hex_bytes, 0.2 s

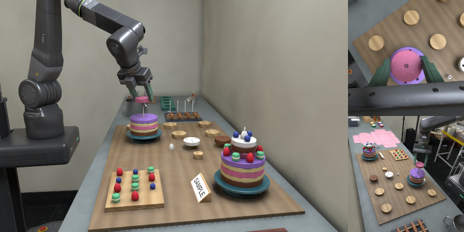R -115 182 978, 22 85 48, 91 0 -42, 56. Base. Camera 357, 0 25 97, 100 0 0

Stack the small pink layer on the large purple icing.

768804907800800800916800800800
